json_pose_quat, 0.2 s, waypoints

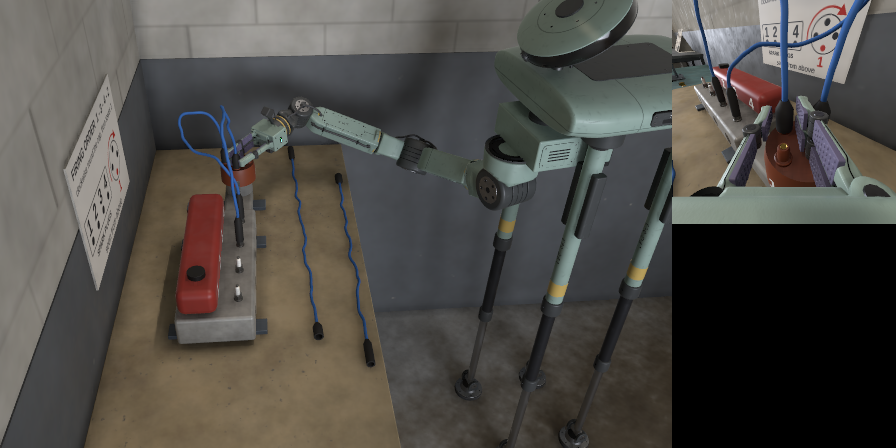R 840 -319 178, 80 58 -15, 59 -81 1, 30. Base. Camera 1009 1198 1091, -22 -77 -60, -96 27 2
{"arm": {"position": [0.840, -0.319, 0.178], "rotation": [0.200, -0.721, -0.237, -0.620], "gripper": 0.030}, "base": [0.000, 0.000, 0.000]}

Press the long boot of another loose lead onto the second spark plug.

{"arm": {"position": [0.829, -0.326, 0.188], "rotation": [0.200, -0.720, -0.232, -0.623]}, "base": [-0.001, 0.000, 0.000]}
